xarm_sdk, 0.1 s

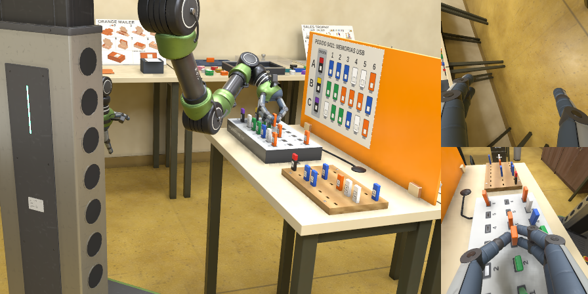R 498 -398 852, -68 -38 -62, -55 83 9, 5, tips 0 -12 145, 12 10 146, -12 10 146. L 510 221 700, 72 0 -69, -69 0 -72, 126, tips 0 75 145, 12 -74 147, -12 -74 147. Base. Camera -1029 -807 1263, 89 34 -31, 38 -93 5
right.set_servo_cartesian([498.2, -398.0, 851.5, 171.7, -51.0, -139.9])
right.set_gripper_position(32)
right.move_thumb(0.0, -11.8, 144.5)
right.move_index(11.5, 10.3, 146.0)
right.move_middle(-11.5, 9.9, 146.1)
left.set_servo_cartesian([509.8, 221.0, 700.1, -133.9, -0.1, -90.0])
left.set_gripper_position(850)
left.move_thumb(0.0, 75.2, 145.4)
left.move_index(11.5, -74.1, 146.5)
left.move_middle(-11.5, -74.1, 146.5)
base.move(0.0, 0.0, 0.0)

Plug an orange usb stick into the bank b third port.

right.set_servo_cartesian([496.7, -399.4, 846.7, 172.3, -50.8, -138.9])
right.set_gripper_position(0)
right.move_thumb(0.0, -2.8, 140.5)
right.move_index(11.5, 3.3, 143.0)
right.move_middle(-11.5, 1.9, 143.1)
left.set_servo_cartesian([509.8, 221.1, 700.0, -133.8, -0.1, -90.0])
base.move(-0.2, -0.1, 0.0)
